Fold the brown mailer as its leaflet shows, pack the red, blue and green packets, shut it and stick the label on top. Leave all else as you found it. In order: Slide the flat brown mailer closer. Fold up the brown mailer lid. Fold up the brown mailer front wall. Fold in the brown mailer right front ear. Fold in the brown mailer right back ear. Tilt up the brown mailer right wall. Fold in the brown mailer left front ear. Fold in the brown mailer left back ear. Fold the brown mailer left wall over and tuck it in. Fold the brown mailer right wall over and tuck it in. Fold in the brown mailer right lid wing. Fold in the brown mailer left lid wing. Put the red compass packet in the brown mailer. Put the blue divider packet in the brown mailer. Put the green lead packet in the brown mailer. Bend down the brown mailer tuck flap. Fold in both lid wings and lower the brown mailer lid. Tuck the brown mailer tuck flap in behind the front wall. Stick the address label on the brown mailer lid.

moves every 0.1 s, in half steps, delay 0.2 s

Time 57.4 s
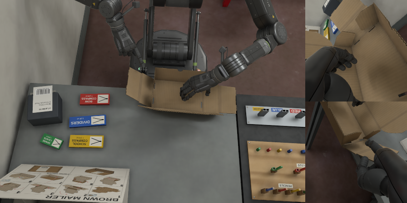C566 R491771430499600503551503414000t526584587i526643597m505540564r490538558l479538555e411719490 L560776384496598481600505501087t515504624i521402625m504402626r488402622l472403606e640752440

R576454452506532504500 L541466521513468509500
R583466438502536502500 L544474531513466513500
R582486430498536502500e592522373 L543486541511466517500
R580500426494536500500e597518391 L541494547511466517500
R580504424492534499500 L538496549511466519500
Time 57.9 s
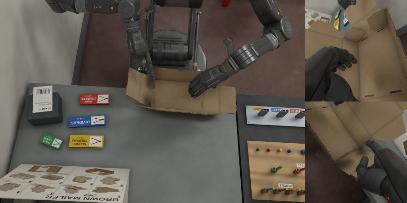C566 R506763419498600507530507405000t526584587i526643597m505540564r490538558l479538555e424726461 L568769388493599489597510524087t515504624i521402625m504402625r488402622l472403606e648751446

R571508431492530499500 L536498549511468519500
R559508442492526499500 L536496549511468519500
R535506465494516500500 L536496549511466517500
R513502485 L538498549509466517500
R502498498498502500500 L536498549509468519500
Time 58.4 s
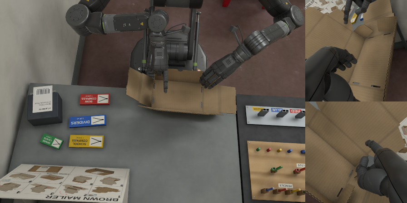C566 R524764402500600503503503400000t526584587i526643597m505540564r490538558l479538555e448731438 L577768400480598493584521550087t515504624i521402625m504402625r488402622l472403606e663752464

L533498545509470517500
L523498534507478513500
L512498521506486506500
hold
hold
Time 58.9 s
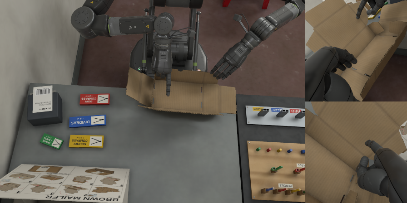C566 R528764399500600501498501400000t526584587i526643597m505540564r490538558l479538555e451731437 L586768412466594493560528575087t515504624i521402625m504402625r488402622l472403606e676743484

L498498502
hold
R498498502
hold
hold
R496496504 L496496502
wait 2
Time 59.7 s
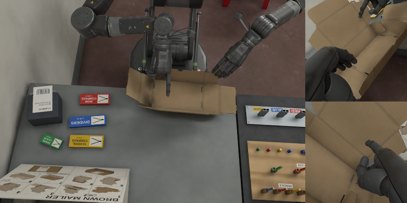C566 R528764398500600501498501400000t526584587i526643597m505540564r490538558l479538555e451731437 L587768413465593494558527577087t515504624i521402625m504402625r488402622l472403606e677742485

hold
Rt500499502m500500501
Rt497483522i498496503m500502514r500498504l501499501
Rt495442540i496492507m500520541r499506532l502498516
Rt495400526i495489508m499560549r497541555l498515543
Rt493402502i496491507m499580532r494584544l492559546
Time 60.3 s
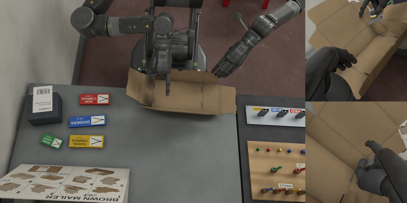C566 R527764399500600501498501400000t525576600i525641599m505540572r490536561l479537555e451731437 L587768413465593494558527577087t515504624i521402625m504402625r488402622l472403606e676742485

Rt493433484m499567507r498583518l489588513
Rt497468483r501552494l494569491
Rt499488491i500499500m500516493r502518493l498531483
Rt500495496r501510494l500509491
Rt500498498l500506493
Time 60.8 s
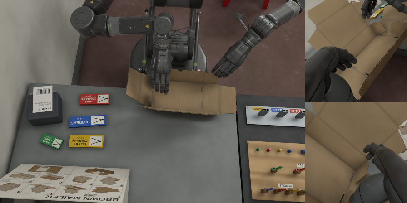C566 R527764399500600501498501400096t516468611i521630607m504622612r487621610l470615594e451731437 L587768413465593494558527577087t515504624i521402625m504402625r488402622l472403606e676742485

hold
R500498502t499502500i500498502m500499501r500499501l501498503 Lt500498500i500503500m500501500r500501500l500502501
R513504493t498508506i500492506m500493506r500492507l502491509 L499504508496496504500t500492500i500509500m500507500r500507500l500507503
R530512480t499512509i500488510m500489510r500488510l502490511 L501510514491490509500t500488500i500513500m500512500r500511500l500511503
R538522475t500511508i500488509m500488509r500488509l501491509 L502520522485484515500t500488500i500513500m500512500r500511500l500511502e516480555
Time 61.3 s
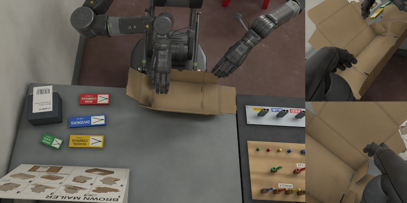C566 R528764399500600501498501400096t516464607i521629608m504629609r488630606l470623586e451731437 L587768413465593493558527577085t515503624i521404625m504403625r488403622l472405607e676742485

R536528475t500508505i500488508m500488508r500488508l501491508 L502526530480480521500t500488500i500513500m500512500r500512500l500511500e513486571
R520546479t500505503i500487508m500487508r500488508l501489508 L497528538478480522500t500490500i500506500m500511500r500511500l500503500e493528592
R505566482t500504502i500489506m500489506r500488506l500490507 L497530540478478524500t500496500i500505500m500505500r500505500l500504500e463572618
R497576490t500504502i500488505m500488504r500488503l500490506 L500534532480478521500t500497500m500504500r500504500
R496576496t500505503i500488502m500488501r500487501l500492504 L504540526483480517500t501500500i500501500m500501500
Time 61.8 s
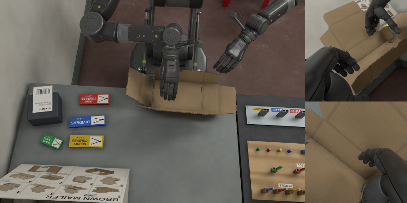C566 R536771392499600501498501400096t515478617i521612620m504613621r488613618l472608600e459734434 L587773418454585475542545579051t515487624i521422625m504420626r488419622l472420609e678742500

R498562500t500508504i500492501m500489500r500488500l501492504e499526510 L506548506487488511500t501491499i500505500m500504499
R500544500t500507504i500491500m500488500r500489500l500492503e500516506 L505554488494494506500t500498500i500501500m500501500
R498528498t500510503m500494500r500495500e500510506 L503546464500496500500
R498520500t500510502i500494500m500495500r500497500l500498501 L502532450502496496500i500498500
R498518504t500509501l500500501 L496518442506494494500
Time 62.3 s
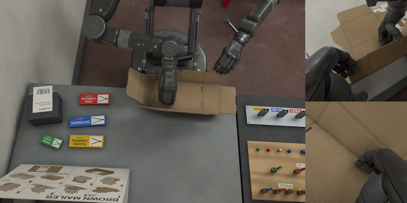C566 R535789391500600500498500400091t515488623i521594625m504593625r488592622l472593608e459742437 L587785421448574457523560576041t515481624i521426625m504424625r488423622l472421610e666758522

Rt500507500 L489506439511490493500m500499500
Rt500508500 L478494440517488491500
Rt500509501 L468486445525490492500
R498516504t500509501 L457482463531492492500
Ri500496501m500498501 L447478480533492492500
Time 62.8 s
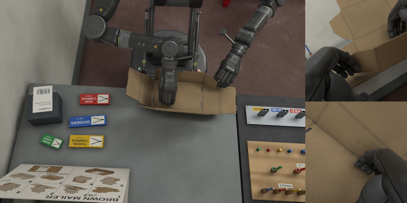C566 R536789391500600499498499400081t515496624i521592625m504592624r488590622l472591608e459743437 L585788406455580461520552583043t515482624i521425625m504424625r488423622l472421610e660768509

Rt501522501i500488501m500494501 L442478498533492490500
Rt502536499i500481500m501490501 L441482508533494492500i500498501
Rt502536498m501490500 L447486508529494494500
Rt502529497i500487499 L456492503522496496500i500498501
Rt502515498i500498500m500499500 L472496498514498497500i501499500
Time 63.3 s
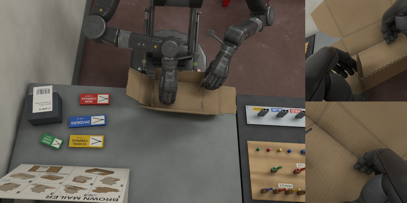C566 R536789391500600500498500400061t514508625i520583626m504586625r488590622l472592608e459742437 L572784404462591483517524596044t515482624i521424626m504423625r488423622l472421610e647778488

Rt501499500i500504500m500503500 L488498495
Rt499487502i500508501m500505501
Rt499485502i500510501
Rt499483502i500511501m500504501
Rt499483502m500504501 Li500500499
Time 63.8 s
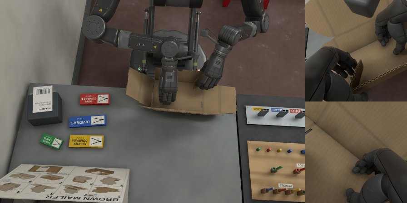C566 R536789390501600499498499400038t516527623i521576625m504584625r488590622l472592608e459743437 L567783404464593491515516598045t515482624i521423626m504423625r488423622l472421610e640780479

Rt499484501i500508500 L498500500i500501499
Rt499485501i500506500m500503500
hold
Rt499486501 Lt500498500i500499500m500502500r500503500l500501500
Ri500503500m500503501 L498498502502500500500t500492500m500508500r500508500l500507500
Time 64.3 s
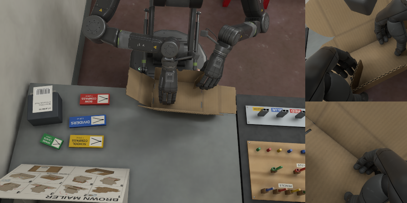C566 R536789390501600499498499400050t516520624i521586625m504585625r488590622l472592608e459742437 L567783404464593491515516598044t515482624i521423625m504423625r488423622l472421610e640780480

Rt499485501 L494496502504500498500t500488500m500512500r500512500l500511500
L492494501506500498500t500489500m500512500r500512500l500511500
L490494503508498499500t501497499i500503500m500499499r500500499l500501500
L488494503510498499500t503486495i499511499m500499498r500496500
L488494503510498499500t504473489i499519497m500501497
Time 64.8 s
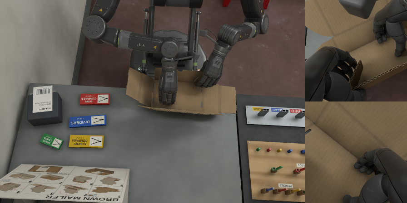C566 R536789390500600500498500400058t516514624i521589625m505587625r488590622l472592608e459742437 L566783405464593494515512598031t514474625i521422625m504436626r488436622l472433610e639780478

L490494503508500499500t504468486i499519495m500506497
L492494501506500498500t504476489i500513496
L494496500t503483493i500513496m500509499r500505500l500505500
Lt502485494i500514496r500506500l500506500
Lt503484493i500515495m500507499r500506500l501506500
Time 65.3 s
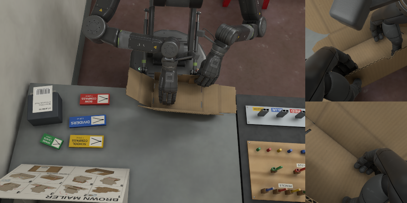C566 R536789390500600500498500400061t516512625i521589625m504587625r488590622l472592608e459742437 L564782406466594500514505599003t516455618i520437623m504438622r488431622l472429610e636780474

Lt503482493i500516495m501507498r500505500l501505500
Lt502485494i500514496r500504500
Lt502487495i500512496l500503500
Lt501491497i500509498m500505499
L502500500498502500500t501496499i500503499m500502500r500499500l500499500
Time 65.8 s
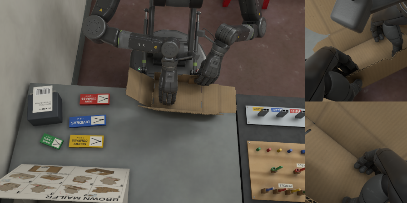C566 R536789390500600500498500400061t515512625i521589625m504587625r488590622l472592608e459742437 L564782406466594500514505599002t515456620i520438624m504441623r488439622l473437610e635780473

L508500497498504500500t500500499i500499500m500499500r500498500l500498500
L519502493496506502500t500500499i500498499m500498499r500497500l500497500
L531502490496510504500t499501499m500497499r500497500l500497500
L549500488495514508500t499501500i500498500m500497500r500496500l500496500
L563498483497516512500t499505500i500495500m500494500r500493500l500493500
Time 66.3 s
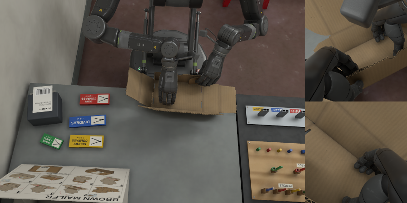C566 R536789390500600500498500400061t516512625i521589625m505587625r488590622l472592608e459742437 L567782405465593499517507598007t516459621i520436624m504440623r488438622l473436610e638779474

L572496479499518516500t498517502i500486501m500488501r500490500l501489500
L574492474501520518500t499526503i501481502m500483502r500486500l501487500
L564490453502518520500t500521503i501486502m500486502r500488500l500489499
L550486426504518522500i501494500l499492499
L537486403504518524500t500504500i500501500m500497500
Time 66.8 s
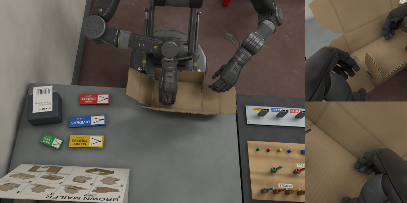C566 R536789390500600500498500400061t516512625i521589625m505587625r488590622l472592608e459742437 L583781400453588505532511594043t515480624i521420625m504424625r488424622l473422610e653771481

L532486390504518524500l500498500
L524488390504514524500m500499500
L516492389506510523500
L498502392509504519500
L478512394511496515500
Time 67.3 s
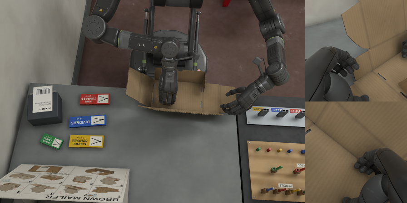C566 R536789390500600500498500400061t516512625i521589625m504586625r488590622l472592608e459742437 L592777374437575517542516589054t515487624i521418626m504419625r488419622l473416609e650766463

L463518411511490511500
L455520432512488507500
L450520466510488505500
L450518502508488503500
L469514534508488501500
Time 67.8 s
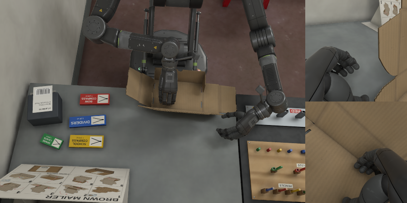C566 R536789390500600500498500400061t516511625i521589625m504586625r488590622l472592608e459742437 L584780351427565521537512592054t515487624i521418626m504419625r488419622l473416609e632758441

L490506551508490501500
L499502560508490505500
L495500562507490509500t500501500
L486500549509490517500
L475498532508490525500t501502500
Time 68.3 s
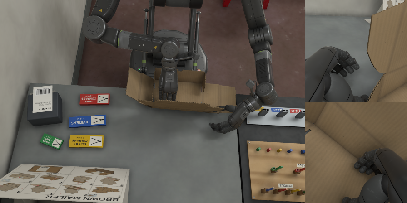C566 R536789390500600500498500400061t516511625i521589625m505586625r488590622l472592608e459742437 L579782360424562518529507596053t515487624i521418626m504419625r488419622l473416609e634766450

L465498515508492531500
L455498507507496535500t502502501
L451498508508502531500
L453500516506506523500
L462498519503508514500
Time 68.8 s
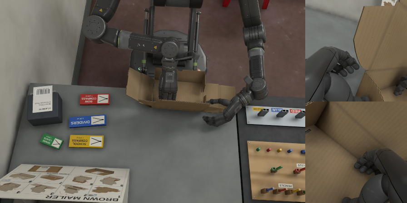C566 R536789390500600500498500400061t515511625i521589625m505586625r488590622l472592608e459742437 L571781367410539516520505598055t514489624i521418626m504419625r488419622l473416609e632774459

L477498516
L487498509500502502500t501499500
hold
Lt501499499
Lt500499499
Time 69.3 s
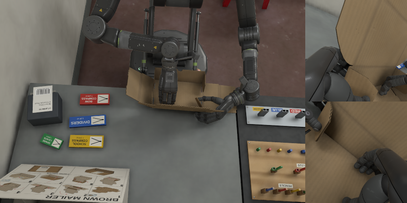C566 R536789390500600500498500400061t516511625i521589625m505586625r488590622l472592608e459742437 L564781371407531521524505597056t515489625i521418626m504419625r488419622l473416609e627777460

Lt500499499
hold
hold
hold
L500500500t499499500
hold
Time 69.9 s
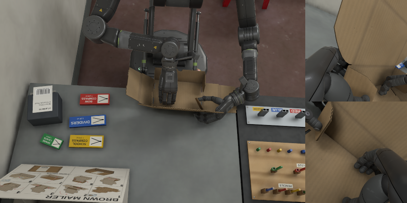C566 R536789390500600500498500400061t516511625i521589625m505586625r488590622l472592608e459742437 L564781371407531521524505597055t516488624i521418626m504419625r488419622l473416609e627777460

Lt499499501
hold
L498498500i500505500m500505500r500505500l500505500
L496498500502500498500i500511500m500511500r500511500l500511500
Li500512500m500512500r500512500l500512500
L494496502502502496500i500500499m500512500r500513500l500512500
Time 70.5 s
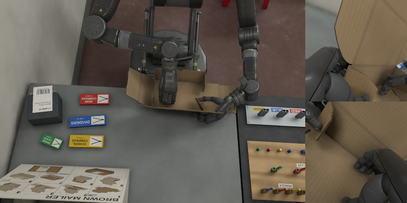C566 R536789390500600500498500400061t516511625i521589625m505586625r488590622l472592608e459742437 L564781371407531521524505597053t515487625i521419626m504420625r488420622l473417609e627777460

L494496504502502496500t500494499i500503499m500500499r500504500l500504500
L492496503504500496500t502478496i500510497m500501498
L492496501504500496500t503466491i500519496m500504497
Lt504465489i499521494m500507497
L496498502502500498500t502475491i499520494m500508498l500501500
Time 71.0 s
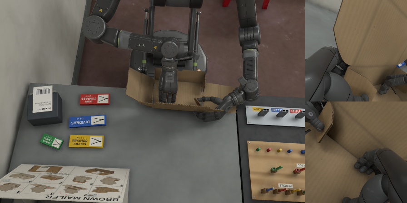C566 R536789390500600500498500400061t516511625i521589625m505586625r488590622l472592608e459742437 L563781371408533523525502597038t515482624i521427625m504431624r488433622l472431609e627777459

Lt500491497i499518494m500509499r500506500l500506500
Lt499499501i500515496m500506500r500509499l500509500
Li500515496m500504501r500509499l500509500
Lt500492498i500515495m500504500
Lt500488496i499515495m500506500r500504500l500503500
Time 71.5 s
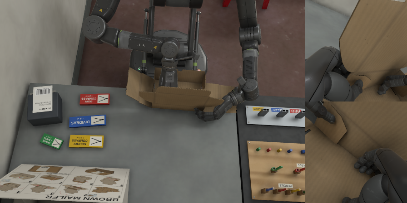C566 R536789390500600500498500400061t516511625i521589625m505586625r488590622l472592608e459742437 L562781371409534523525500597003t517459619i520440623m504441622r488435622l472433609e628776459

Li499515495r500505500l500504500
L500502500498500500500t500493498i499508497m500502499r500502500l500502500
L502502500496500500500t500499499i500500499m500499499r500498500l500499500
L506502498494500500500t500500499i500498499m500498499r500495500l500496500
L512502495492498501500t500502500m500497500r500495500l500496500
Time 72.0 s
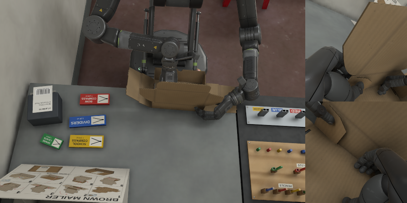C566 R536789390500600500498500400061t516511625i521589625m505586625r488590622l472592608e459742437 L563780371409534523525500597003t516462621i521444624m504445624r488445621l472443609e628776459

L521500492492496501500t499502500i501499500m500497500r500496500l500496500
L531496488494496502500t500503500i500498500m500496500r500497500l500496500
L541494487494500496500t499511501i500490500m500489501r500490500l500488500
L551492490493504483500t499521503i500481501m500484502r500484500l500485500
L555488494492508473500t499522503i500480501m500483502l500485500
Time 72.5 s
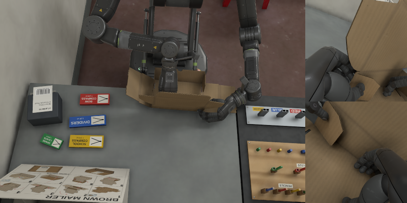C566 R536789390500600500498500400061t516511625i521589625m505586625r488590622l472592608e459742437 L567781369408534519523506597011t516466621i521439624m504441623r487439621l472437609e628776459

L554484502490512467500t499513502i500488501m500487501r500488500l501490500
L547484516488516467500r500493500l501493500
L540482529486520467500
L533484539486520469500
L529482540486520469500
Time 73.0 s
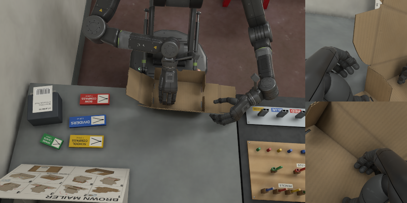C566 R536789390500600500498500400061t516511625i521589625m505586625r488590622l472592608e459742437 L581779369420555523532508594053t515487624i521419625m504420625r487420621l473418609e638769456

L529484544486520469500
L532486551484520469500
L533498561484518469500
L539508573482516469500
L542516583480514468500
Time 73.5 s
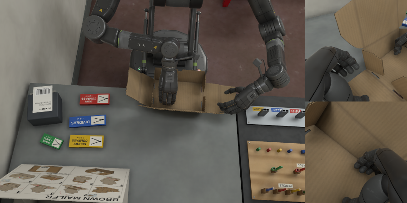C566 R536789390500600500498500400061t516511625i521589625m505586625r488590622l472592608e459742437 L589776379441576526549508587054t515487625i521419625m504419625r487418621l473416609e649763459

L543518588480512468500
L543520588480510468500
L545522590480510468500
L543522590480512468500
L543522588480512468500
